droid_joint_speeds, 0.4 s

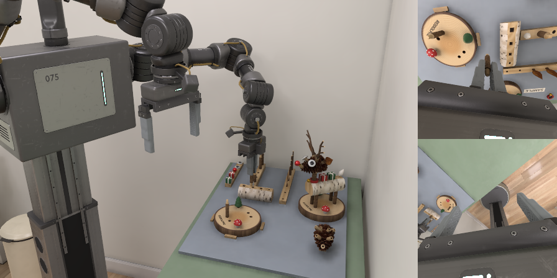R joints 142 -11 -137 83 -34 57 -169, 528 4 1352, 0 0 -100, 0 -100 0, 110. L joints 77 84 -101 118 -69 -13 129, 321 516 1014, 1 0 -100, -13 99 0, 11. Torso joints 922. Base. Camera 1122 -469 1662, -66 64 -38, 70 71 -2

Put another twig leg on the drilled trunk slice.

[0.00, 0.00, 0.00, 0.00, 0.00, 0.00, 0.00, 0.00, 0.08, -0.60, -0.18, 0.21, -0.04, -0.18, 0.21, 0.93, 0.001, 0.000, 0.000, 0.000]
